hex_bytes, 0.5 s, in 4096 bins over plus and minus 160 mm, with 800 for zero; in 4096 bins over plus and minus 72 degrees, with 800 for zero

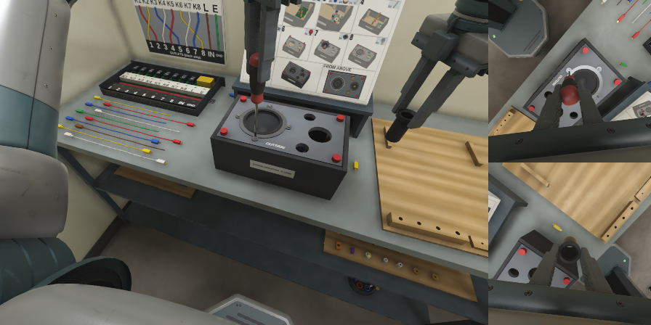R 344 286 370, 0 100 0, 19 0 -98, 41. L 27 210 409, 0 100 0, -53 0 85, 28. Base. Camera 1321, 0 77 64, 100 0 0

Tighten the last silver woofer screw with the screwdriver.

7FF8057FE800800800C268057F27FB800808206DB0800800800
